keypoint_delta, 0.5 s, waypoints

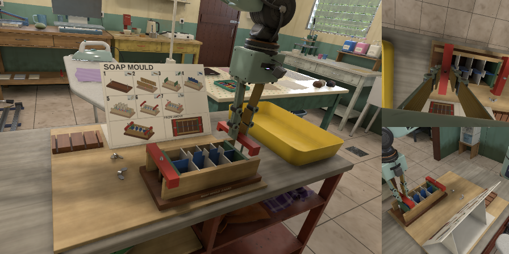R 190 315 648, -2 100 -1, -86 -2 -51, 27. Camera 484, 6 45 89, 99 -13 0

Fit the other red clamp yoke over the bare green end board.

R529519517499498497511500507
